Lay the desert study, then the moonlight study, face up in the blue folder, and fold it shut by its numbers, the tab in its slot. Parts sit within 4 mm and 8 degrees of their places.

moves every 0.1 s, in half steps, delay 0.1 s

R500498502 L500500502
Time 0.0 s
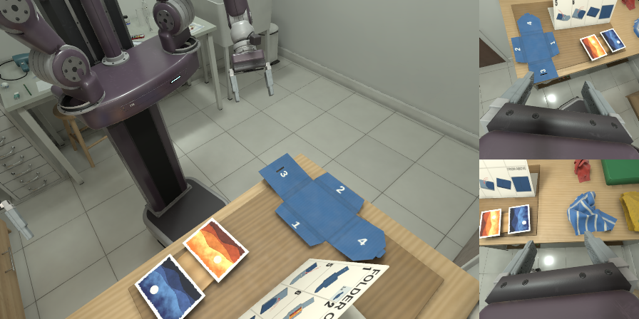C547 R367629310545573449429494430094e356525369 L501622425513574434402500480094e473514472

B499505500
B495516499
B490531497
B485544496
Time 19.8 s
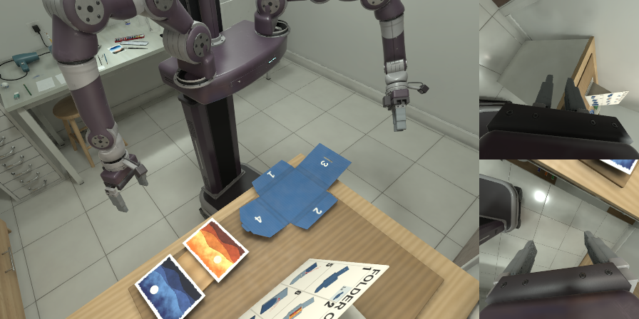C547 R407664368497599489474489404094e420540390 L627670432497561421476423441026e597574487

R464528481481456526500e484536500
R485528464474452519500e474536491
R503526464474456509500e480534498 Le502500500
R511514470478466505500e486526502
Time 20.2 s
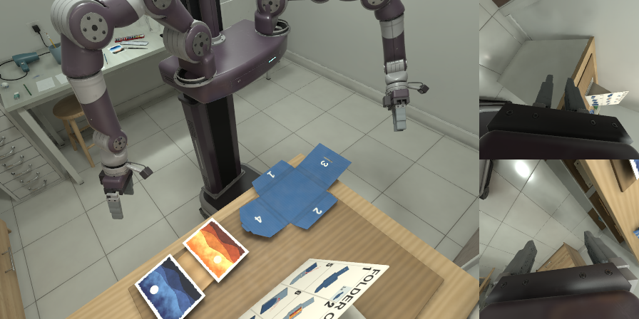C547 R398671364484595474509475403094e418548391 L627670432497561421476423442026e597574487

R519510478482472500500
R520506486486480498500
R516504492490488498500
R506500496494494498500
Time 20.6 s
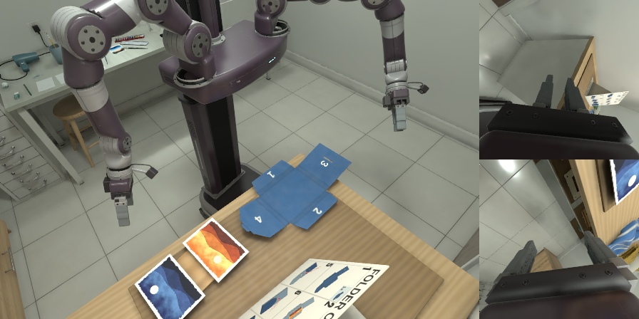C547 R402673359490591459529464411094e415553391 L627670432497561421476423441026e598574487

hold
hold
R500498502
hold
hold
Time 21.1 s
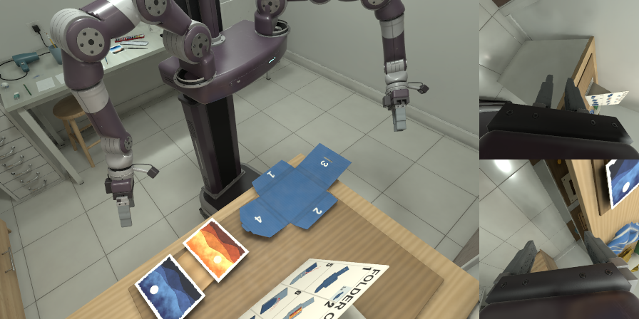C547 R403674358492590457531461413094e414553391 L627670432497561421476423441026e598574487

R500498504
Re508498506
hold
hold
hold
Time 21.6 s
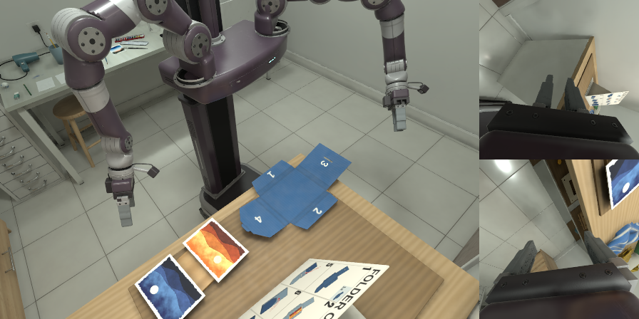C547 R403674359492590457531461413094e415553392 L627670432497561421476423441026e598574487

R520496502492490494460 L488498492500492512474
R544496503484480488460 L478496485501484522500
R560496505480474484460 L471496479503482528500
R566496504480472484473 L469496479503480532500
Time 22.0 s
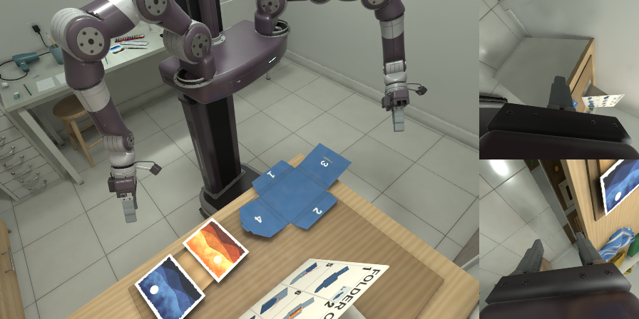C547 R407673359498588452535456417054e414554393 L625670430497561421485421440000e597573485

R568494506480470482500 L469496479501480532500
R568494506482470480500 L469496479501480532500
R570494508483470476500 L469496479503480532500
R570494508483470476500 L467496479503478532500
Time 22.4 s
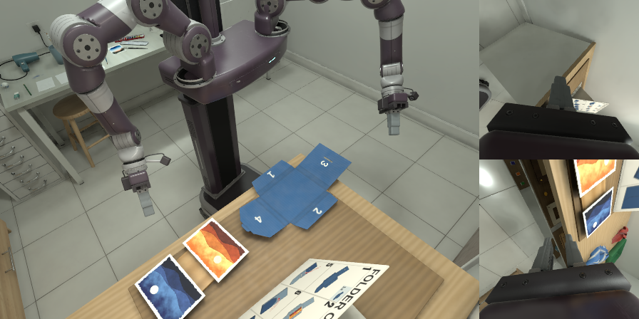C547 R421672359519579442544441433027e410557394 L619669425494561421512422438000e596571481

R568492508485470474500 L468496481503478532500
R568492508487470474500 L470496481503480530500
R564494510487472476500 L470498483503480530500
R556494511489476478500 L468498483503480532500
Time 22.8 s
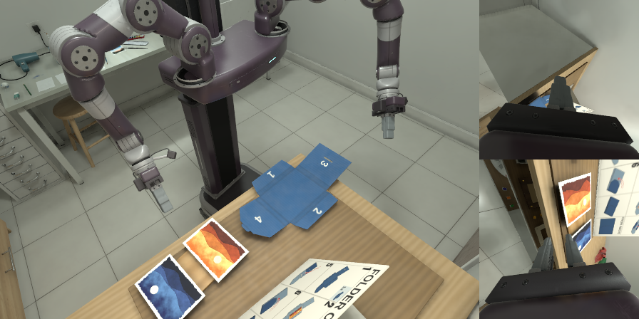C547 R435671360544568441545427449027e407563393 L612669421493562422539430440000e594569477

R532494507494484486500 L466498485503480532500
R512496504 L466496485505478530500
L466498485505478530500
L466498485505480532500
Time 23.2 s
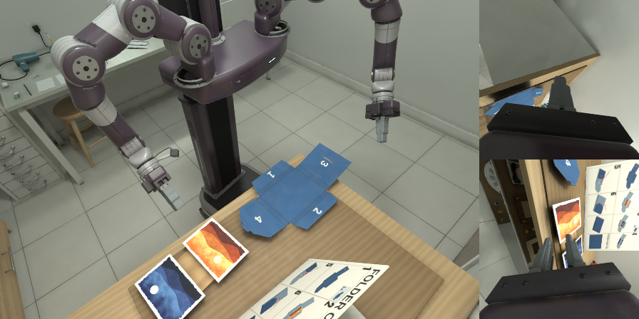C547 R443670361557560444543420458027e406567392 L605669417491563423562443446000e591567473

L466500489505480532500
L466498489505480530500
L466498489505478530500
L466498491507478530500
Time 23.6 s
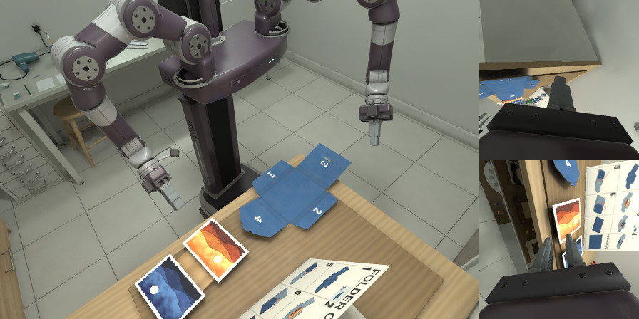C547 R443670361557560444543420458027e406567392 L598669414488563424581461456000e589566469

L466500493507478530500
L464500493507480530500
L464500493507480530500
L464498493507478530500
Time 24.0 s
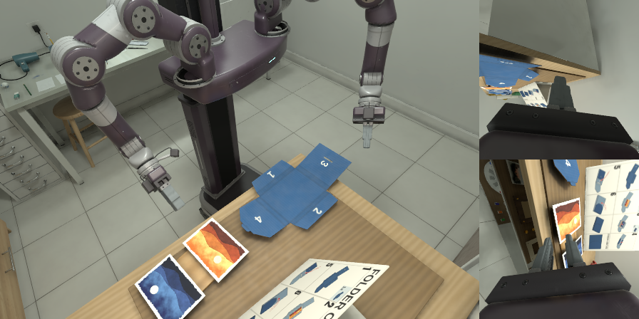C547 R443670361557560444543420458027e406567392 L591669412486565425593483468000e586564465

L464500495507478530500
L464500497507478530500
L464500497509478530500
L464500499509478530500
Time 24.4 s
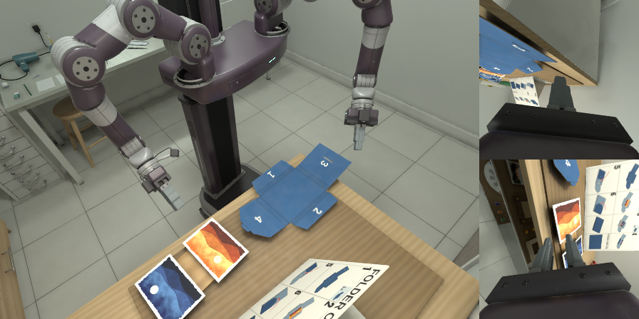C547 R443670361557560444543420458027e406567392 L583669410484566426599505484000e583563461

L464500501509478528500
L462500501509478528500
L464502501509478528500
L464502503509478528500
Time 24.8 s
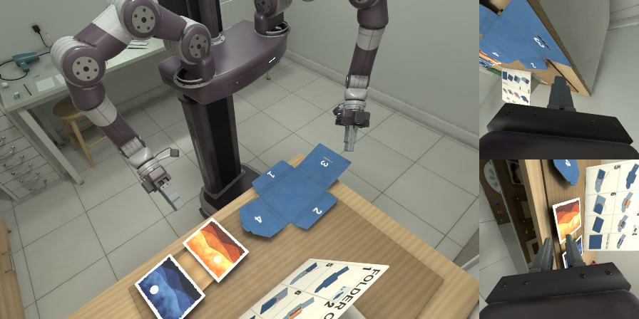C547 R443670361557560444543420458027e406567392 L576669409483567428597526501000e580562457

L464500503509476528500
L464500505511476528500
L464502505511476528500
L464502507511478528500
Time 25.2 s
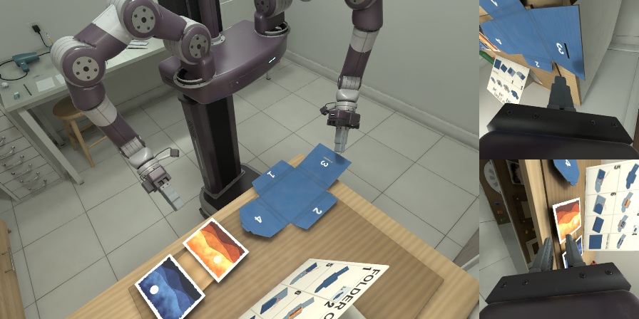C547 R443670361557560444543420458027e406567392 L568670410481569430588544520000e577561454

L464502507511476528500
L464502509511476528500
L464502509511476526500
L464502511511476526500
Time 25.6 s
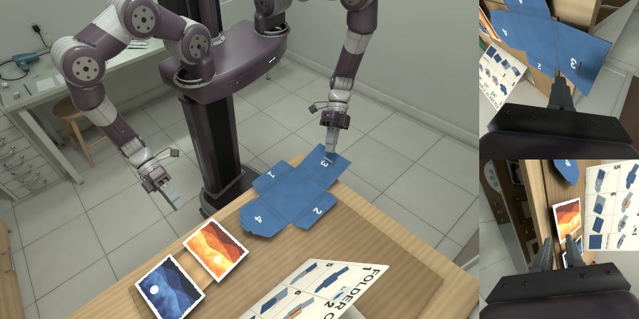C547 R443670361557560444543420458027e406567392 L561671411479571432572558538000e573561451

L464502511513476526500
L464502511513476526500
L466502511513476526500
L466504513511476526500
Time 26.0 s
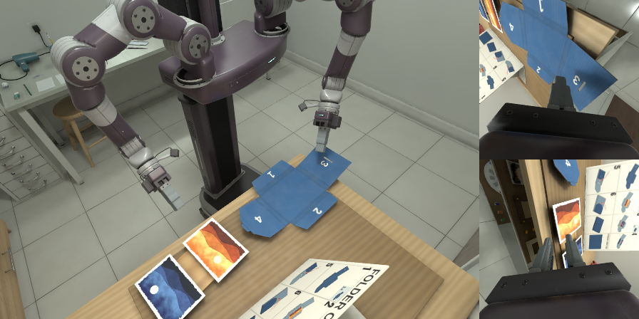C547 R443670361557560444543420458027e406567392 L553671413478573435552565555000e569560448

L468504513511476524500
L470502511511480522500
L482500508506488514500
L494500504
